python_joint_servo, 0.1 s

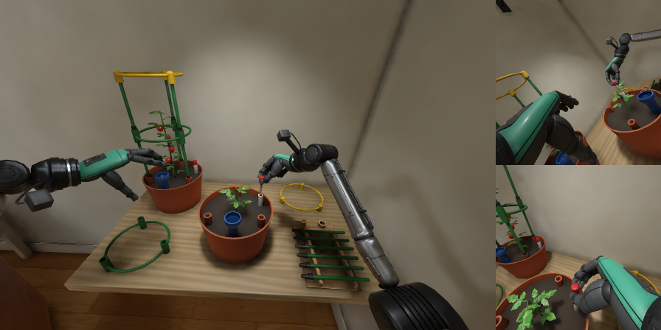R joints 53 13 -14 84 39 -75 34, 674 -97 241, 5 61 -79, 100 -7 1, 11, tips 15 33 125, 23 60 125, 6 59 125, -10 42 56, -22 41 51. L joints 36 42 0 102 89 -61 -35, 587 229 307, 41 -45 -79, -54 59 -61, 96, tips 15 9 124, 21 -102 125, 4 -103 125, -12 -103 122, -27 -98 105. Torso joints 201. Base. Head -4 19. Camera 174 -6 574, 87 -7 -49, -7 -100 1
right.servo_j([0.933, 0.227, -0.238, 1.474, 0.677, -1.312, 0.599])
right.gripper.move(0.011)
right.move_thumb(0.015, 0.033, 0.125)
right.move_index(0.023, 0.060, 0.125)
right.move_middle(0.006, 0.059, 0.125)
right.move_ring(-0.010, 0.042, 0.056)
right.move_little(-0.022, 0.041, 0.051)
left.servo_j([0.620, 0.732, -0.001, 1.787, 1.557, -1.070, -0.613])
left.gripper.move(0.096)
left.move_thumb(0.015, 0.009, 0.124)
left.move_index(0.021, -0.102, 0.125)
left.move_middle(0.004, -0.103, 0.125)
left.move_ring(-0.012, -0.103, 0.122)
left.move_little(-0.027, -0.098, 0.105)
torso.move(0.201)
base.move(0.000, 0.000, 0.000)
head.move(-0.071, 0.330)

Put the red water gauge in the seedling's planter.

right.servo_j([0.924, 0.243, -0.257, 1.474, 0.689, -1.291, 0.607])
right.gripper.move(0.000)
right.move_thumb(0.016, 0.046, 0.121)
right.move_index(0.023, 0.054, 0.123)
right.move_middle(0.006, 0.052, 0.123)
right.move_ring(-0.010, 0.043, 0.056)
right.move_little(-0.021, 0.041, 0.051)
left.servo_j([0.618, 0.731, -0.001, 1.786, 1.558, -1.069, -0.615])
left.move_middle(0.004, -0.102, 0.126)
left.move_ring(-0.013, -0.103, 0.122)
left.move_little(-0.028, -0.101, 0.104)
head.move(-0.072, 0.332)
